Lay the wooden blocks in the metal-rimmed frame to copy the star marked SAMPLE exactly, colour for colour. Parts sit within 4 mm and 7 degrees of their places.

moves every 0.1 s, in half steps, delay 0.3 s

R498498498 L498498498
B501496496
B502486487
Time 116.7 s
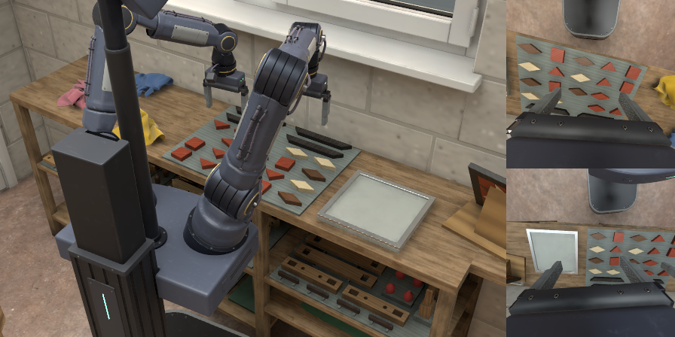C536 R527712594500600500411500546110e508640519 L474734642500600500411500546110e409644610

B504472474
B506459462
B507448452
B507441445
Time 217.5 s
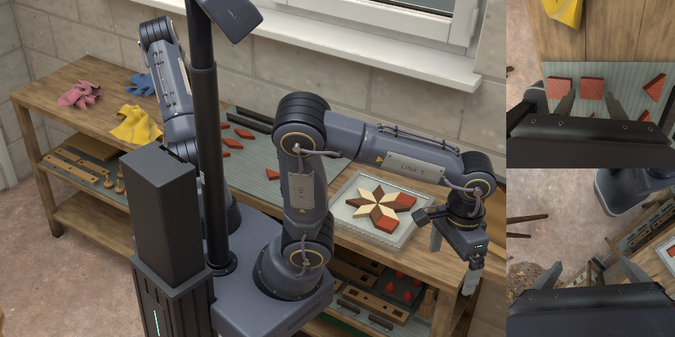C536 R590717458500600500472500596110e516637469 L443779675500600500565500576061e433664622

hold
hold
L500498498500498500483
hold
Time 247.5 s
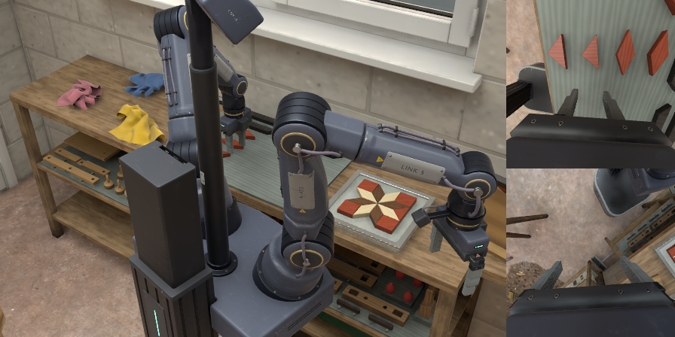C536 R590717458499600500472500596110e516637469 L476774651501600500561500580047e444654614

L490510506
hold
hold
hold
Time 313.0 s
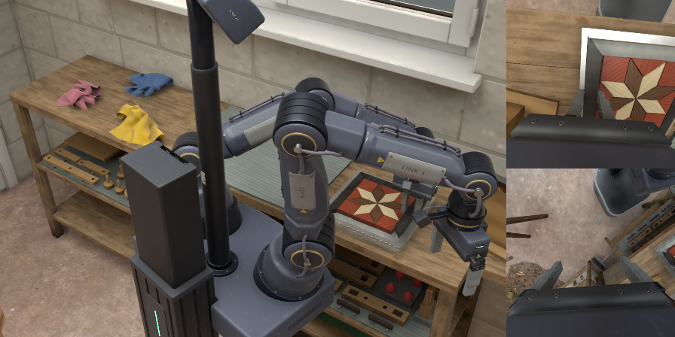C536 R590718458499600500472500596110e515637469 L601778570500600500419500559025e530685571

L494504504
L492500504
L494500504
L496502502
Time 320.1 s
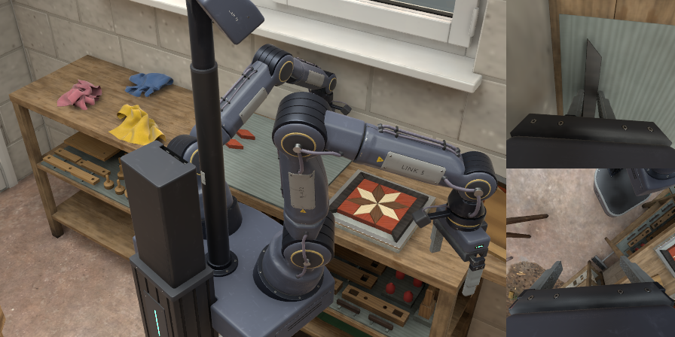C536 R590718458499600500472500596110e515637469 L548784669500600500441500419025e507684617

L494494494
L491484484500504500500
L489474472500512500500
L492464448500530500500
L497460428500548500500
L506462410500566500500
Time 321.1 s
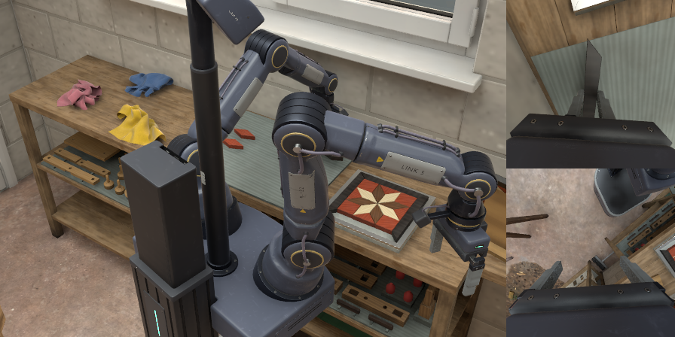C536 R590718458499600500472500596110e515637469 L547775652500600500414500449025e503670609

L516498403500588500500
L518498405500586500500
L518498403500588500500
L518498405500586500500
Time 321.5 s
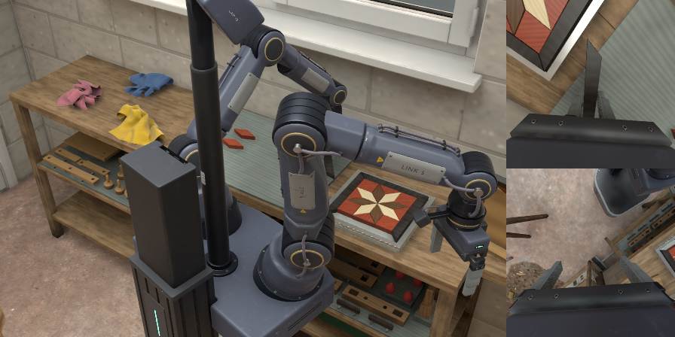C536 R590718458499600500472500596110e515637469 L551774631500600500401500510025e501663603

L518498403498588500500
L516498405498586500500
L516498405498586500500
L516498403500588500500
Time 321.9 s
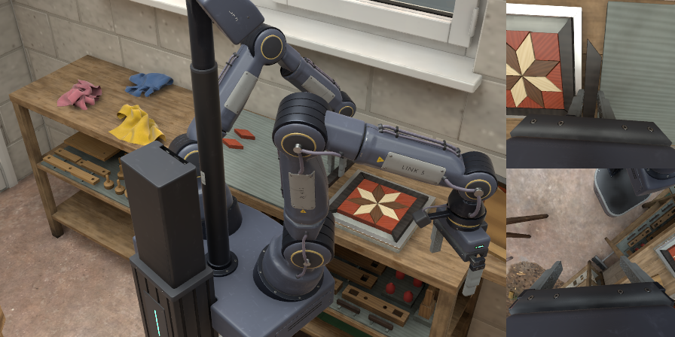C536 R590718458499600500472500596110e515637469 L555774611500600501426500567025e501660599

L518498403500588500500e519508489
L518500403500588500500
L518502409498582500500
L516506417498576500500
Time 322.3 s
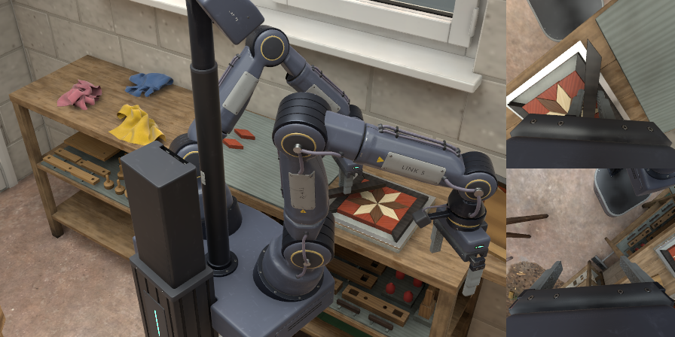C536 R590718458499600500472500596110e515637469 L559773591500600500482500598025e503659595

L511510434500560498500
L506510458500538498500
L501510478500520500500
L500506492
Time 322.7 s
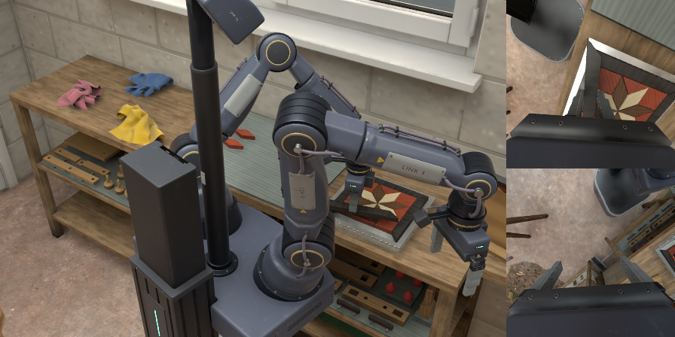C536 R590718458499600500472500596110e515637469 L563775573499600500538500593025e508662592

hold
L498500502
hold
hold
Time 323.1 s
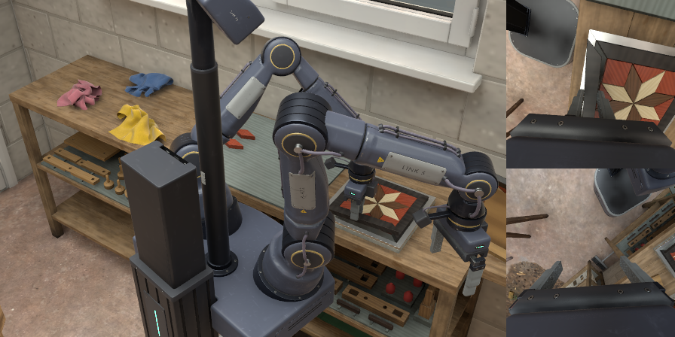C536 R590718458499600500472500596110e516637469 L564777568499600500550500587025e511664590

L498498500
hold
hold
L496498500
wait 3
L498498502500514500500
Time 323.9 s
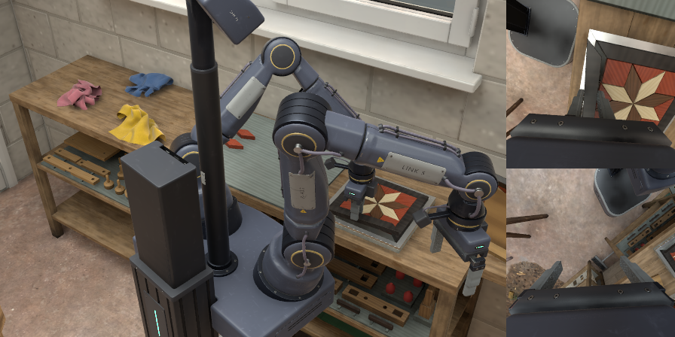C536 R590718458499600500472500596110e515637469 L564777569500600500549500587025e511664590

L498498502500524498500
L498500502500518498500
L498502500
L498504500
L498506500
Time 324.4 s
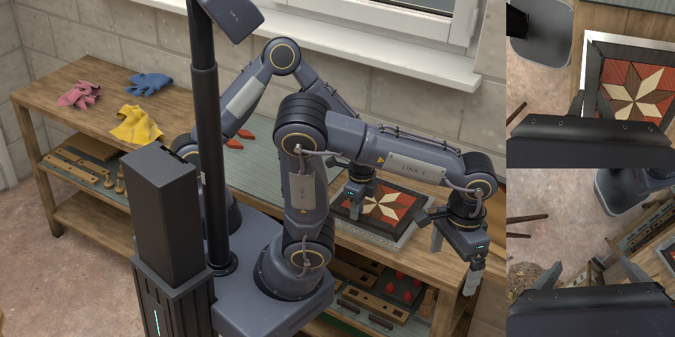C536 R590718458499600500472500596110e516637469 L564777569500600500557500582025e511665591

L498510500
L498512502
L500508504
L500504504
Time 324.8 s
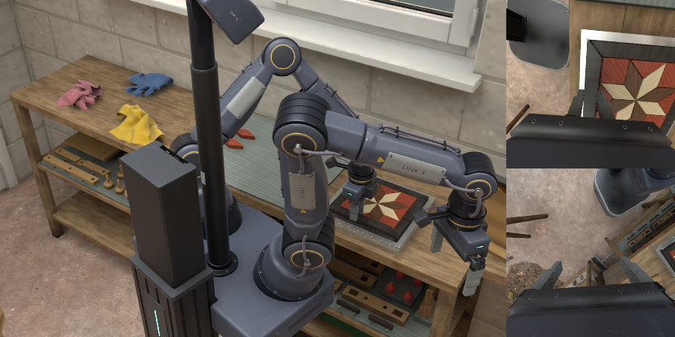C536 R590718458499600500472500596110e516637469 L564778569500600500559500581025e512665592

L500500504
L500500504
L500502502
L500506502
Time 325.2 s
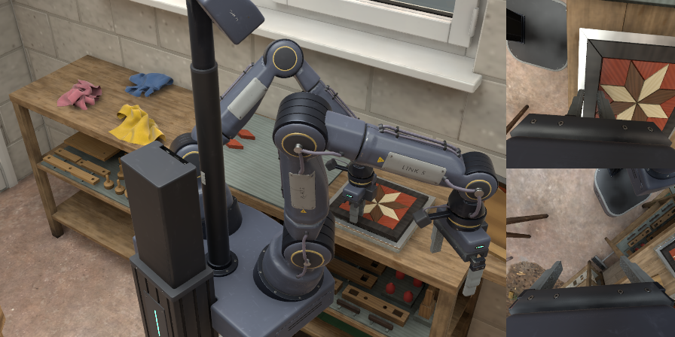C536 R590718458499600500472500596110e515637469 L564780569500600500559500581025e513666592

L498506500
L498504500500500500510
L498500500500500500504
hold
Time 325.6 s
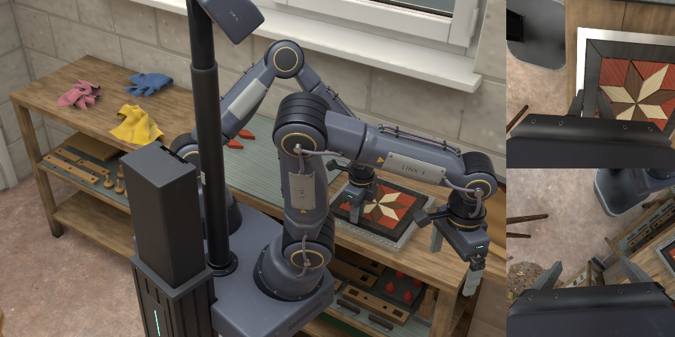C536 R590718458499600500472500596110e515637469 L565781570500600500559500581025e513667592

hold
hold
hold
hold
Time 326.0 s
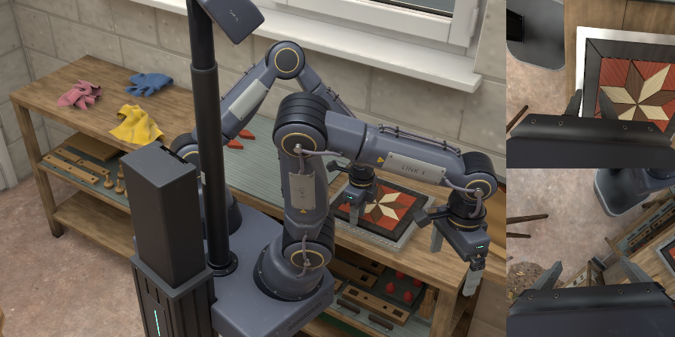C536 R590718458499600500472500596110e515637469 L565782570500600500559500581035e514668592

hold
L496494500
L496484500500500500540
L496460500500500500540
L498434498500500500540
L494408494500500500540
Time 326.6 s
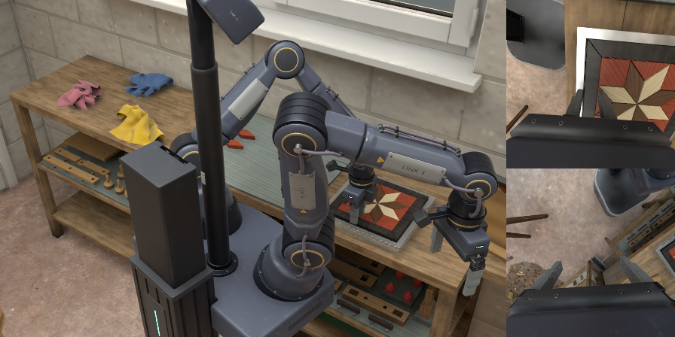C536 R590718458499600500472500596110e515637469 L564781570500600500559500581029e513667592

L492392492500500500540
L488384489500500500540
L489390487500500500540
L489400485500500500530
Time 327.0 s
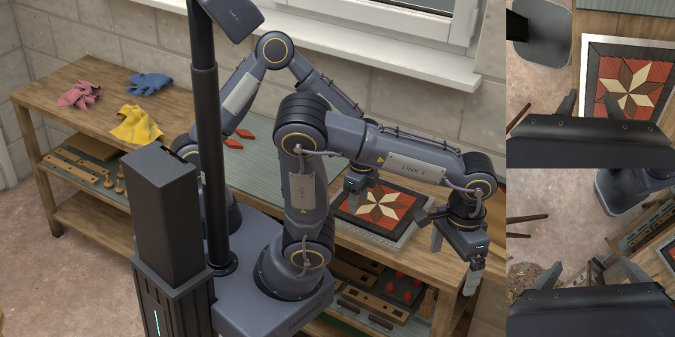C536 R590718458499600500472500596110e515637469 L564766569500600500559500581059e507661592

L491418488
L492448494
L494474498
L496492500
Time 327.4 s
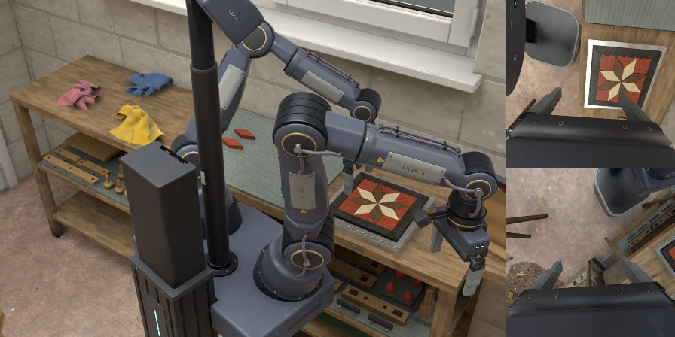C536 R590718458499600500472500596110e516637469 L562744567500600500559499581110e496652590

hold
L498498500
hold
hold
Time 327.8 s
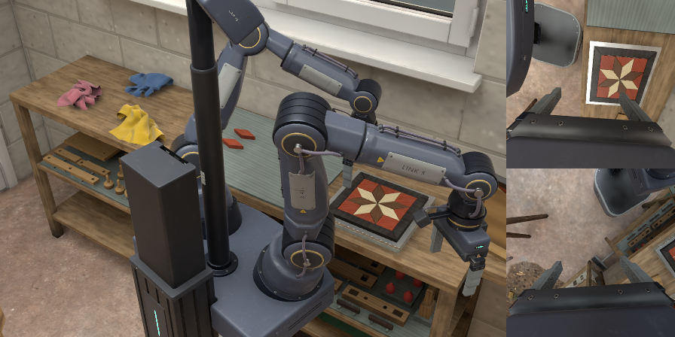C536 R590718458499600500472500596110e516637469 L562739566500600500559500581110e493650590

hold
hold
hold
hold
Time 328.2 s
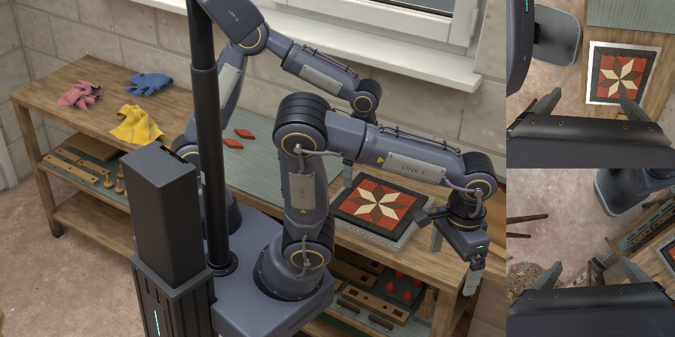C536 R590718458499600500472500596110e516637469 L562739566500600500559500581110e493650590

hold
hold
hold
hold
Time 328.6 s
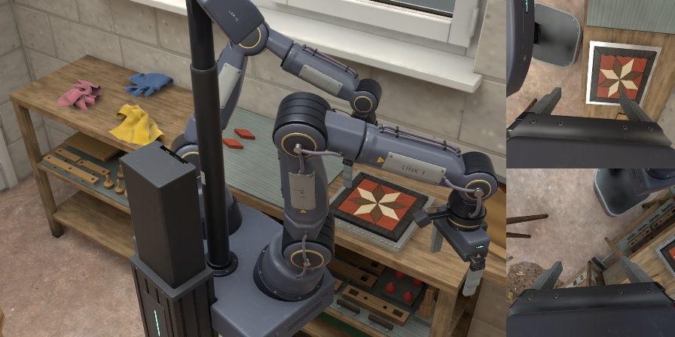C536 R590718458499600500472500596110e516637469 L562739566500600500559500581110e493650590

done
